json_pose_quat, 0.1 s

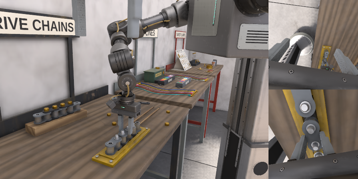R 409 -24 63, 0 -1 -100, 83 -55 0, 32. L 481 380 448, -1 0 -100, 77 -64 0, 110. Base. Camera 470 760 440, -11 -96 -25, -99 11 3
{"right": {"position": [0.409, -0.024, 0.063], "rotation": [0.003, 0.882, 0.472, -0.002], "gripper": 0.032}, "left": {"position": [0.481, 0.380, 0.448], "rotation": [0.001, 0.906, 0.422, -0.003], "gripper": 0.110}, "base": [0.000, 0.000, 0.000]}

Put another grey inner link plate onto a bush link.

{"right": {"position": [0.409, -0.025, 0.063], "gripper": 0.044}}
